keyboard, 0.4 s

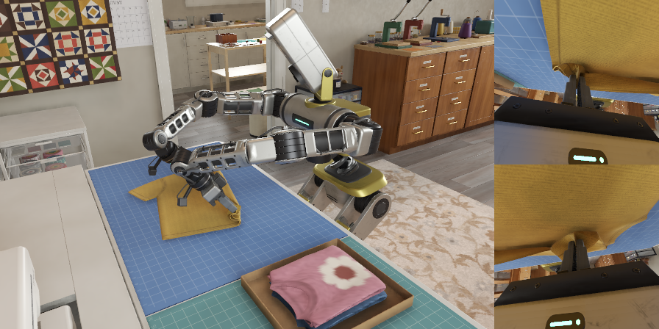R -203 592 1212, 50 79 36, -59 0 81, 3. L -66 593 989, 59 79 16, -27 0 96, 5. Base. Camera 1395, -1 42 91, 100 3 0

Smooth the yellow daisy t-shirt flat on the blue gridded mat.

R> z23 L> d1 s7 z21
